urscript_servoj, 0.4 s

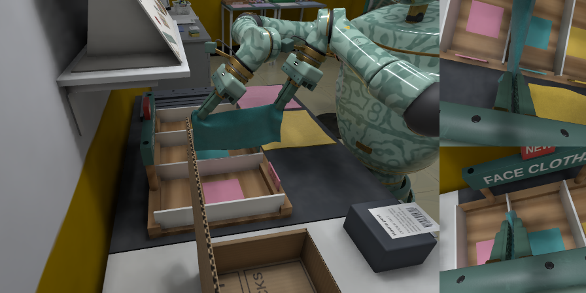R joints 115 25 -91 91 92 -109 120, 681 -145 203, 63 -22 -74, -34 -94 0, 6. L joints 108 3 -73 105 112 -125 120, 490 -77 205, 45 -16 -88, -35 -94 0, 5. Torso joints 190. Base. Camera 952 407 522, -41 -71 -57, -86 51 -1
servoj([2.0159, 0.4424, -1.5844, 1.5912, 1.6060, -1.8967, 2.0863]) # right
rq_move(241) # right
servoj([1.8834, 0.0593, -1.2798, 1.8283, 1.9552, -2.1823, 2.0889]) # left
rq_move(243) # left
set_torso([0.190])
set_base([0.000, 0.000, 0.0000])

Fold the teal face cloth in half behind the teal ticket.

servoj([1.9727, 0.4307, -1.5807, 1.4992, 1.4697, -1.8160, 1.9961]) # right
rq_move(238) # right
servoj([1.8236, 0.0270, -1.2602, 1.7366, 1.8056, -2.1474, 1.9755]) # left
rq_move(240) # left
set_base([0.000, 0.000, 0.0001])
